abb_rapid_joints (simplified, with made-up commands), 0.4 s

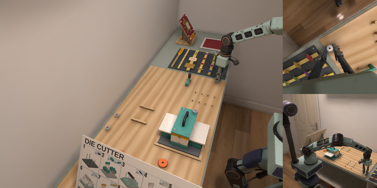R joints 81 60 43 83 -45 55 -12, 364 -474 855, 0 0 -100, 25 97 0, 24. Torso joints 376. Base. Camera 338 681 1657, 35 -67 -65, -90 -43 -4
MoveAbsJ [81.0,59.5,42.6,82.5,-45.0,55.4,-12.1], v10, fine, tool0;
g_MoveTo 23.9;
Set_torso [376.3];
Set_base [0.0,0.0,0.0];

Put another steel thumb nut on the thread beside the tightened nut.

MoveAbsJ [82.1,54.8,47.9,90.1,-46.6,56.7,-18.5], v150, fine, tool0;
g_MoveTo 0.4;
Set_base [0.0,-0.1,0.0];
